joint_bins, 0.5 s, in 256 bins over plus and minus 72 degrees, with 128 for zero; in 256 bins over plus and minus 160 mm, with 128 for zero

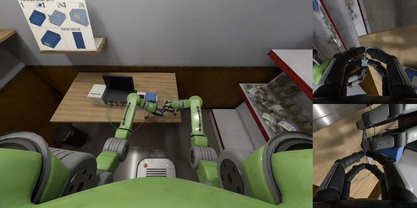R joints 6 -22 59 57 72 -96 -46, 524 -75 98, 29 64 -71, 29 65 70, 0, tips 18 -5 146, 18 8 146, -18 4 145, -18 -5 145. L joints -7 -11 49 53 83 -107 -70, 472 -44 94, -5 -75 -66, 34 61 -72, 0, tips 18 7 143, 18 -6 143, -18 -13 146, -18 14 146. Torso joints 828. Base. Camera 102 0 810, 53 0 -85, 0 -100 0

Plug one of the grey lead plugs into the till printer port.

128 128 128 128 128 128 128 0 128 128 128 128 128 128 128 128 128 128 128 128 128 128 128 128 128 128 128 34 129 144 135 128 110 137 128 109 137 128 145 137 128 128 128 128
